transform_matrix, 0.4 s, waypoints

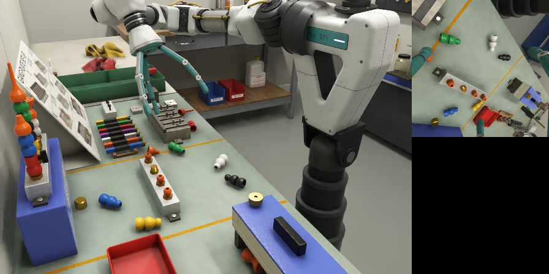R 365 -225 165, -14 50 -85, -6 86 51, 175, tips 0 -96 200, 83 48 200, -83 48 200. Base. Camera 698 544 510, -44 -77 -47, -87 50 -1
matrix: -0.988 -0.064 -0.141 0.365 -0.127 0.857 0.500 -0.225 0.089 0.512 -0.854 0.165; gripper: 0.175; thumb: 0.000 -0.096 0.200; index: 0.083 0.048 0.200; middle: -0.083 0.048 0.200
base: 0.000 0.000 0.000

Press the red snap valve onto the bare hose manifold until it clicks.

matrix: -0.853 -0.509 -0.117 0.374 -0.522 0.827 0.209 -0.104 -0.010 0.239 -0.971 0.164
